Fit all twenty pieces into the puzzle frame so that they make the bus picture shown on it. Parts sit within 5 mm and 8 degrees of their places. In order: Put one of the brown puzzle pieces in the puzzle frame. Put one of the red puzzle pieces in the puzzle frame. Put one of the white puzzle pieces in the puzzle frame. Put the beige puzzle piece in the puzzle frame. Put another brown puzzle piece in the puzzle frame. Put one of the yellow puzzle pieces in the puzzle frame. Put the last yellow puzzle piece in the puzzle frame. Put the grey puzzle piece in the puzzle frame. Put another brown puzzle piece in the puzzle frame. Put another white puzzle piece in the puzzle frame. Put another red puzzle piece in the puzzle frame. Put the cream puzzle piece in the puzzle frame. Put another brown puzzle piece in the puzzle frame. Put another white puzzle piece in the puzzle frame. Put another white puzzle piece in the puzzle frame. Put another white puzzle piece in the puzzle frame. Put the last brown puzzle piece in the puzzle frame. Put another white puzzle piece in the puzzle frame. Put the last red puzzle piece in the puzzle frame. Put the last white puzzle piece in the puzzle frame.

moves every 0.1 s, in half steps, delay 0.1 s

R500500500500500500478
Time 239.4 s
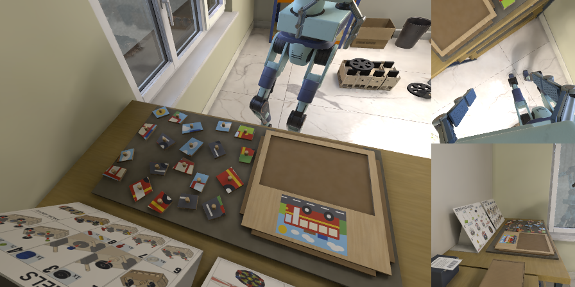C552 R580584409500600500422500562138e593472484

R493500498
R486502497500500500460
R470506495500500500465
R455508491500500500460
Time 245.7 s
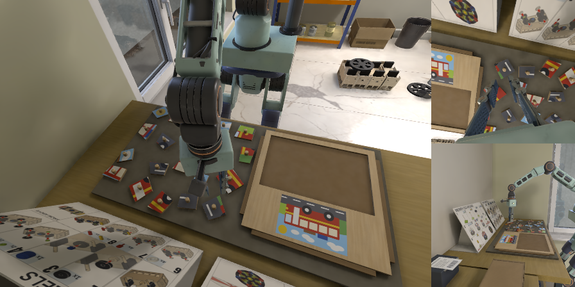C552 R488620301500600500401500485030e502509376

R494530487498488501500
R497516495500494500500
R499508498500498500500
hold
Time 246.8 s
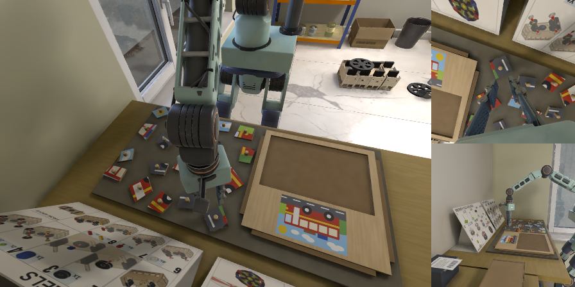C552 R487626299500600500403500477030e501513374

R504504485
R505506473
R506508466
R504512471
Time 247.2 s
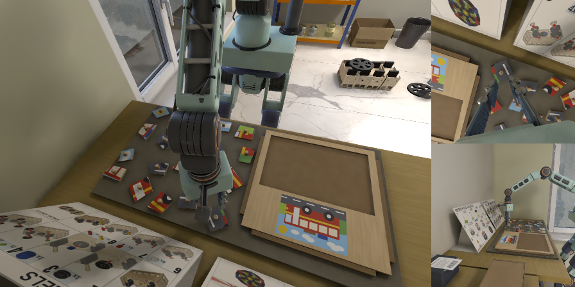C552 R488627294500600500403500477030e501518371

R502516481
R502522490
R501526497
R499520498
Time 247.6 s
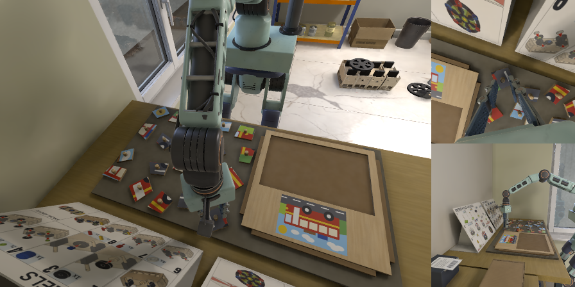C552 R488632291500600501403500477030e502523368

R499512498
R500506500
hold
hold
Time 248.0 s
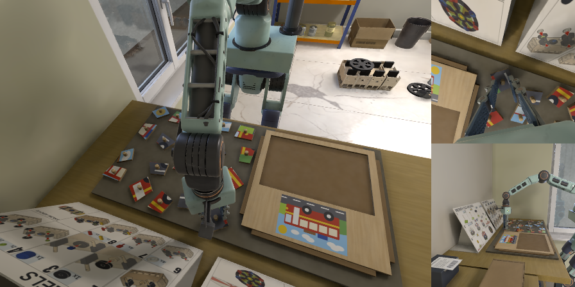C552 R488633291500600500403500477030e502523368

R500498500500500500470
hold
R500500500
hold
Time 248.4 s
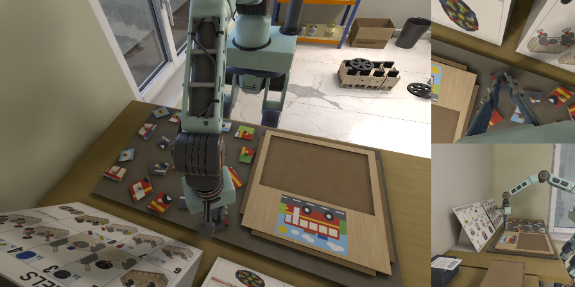C552 R488633291500600500403500477011e502523368

hold
hold
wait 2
R500488500
R500474500
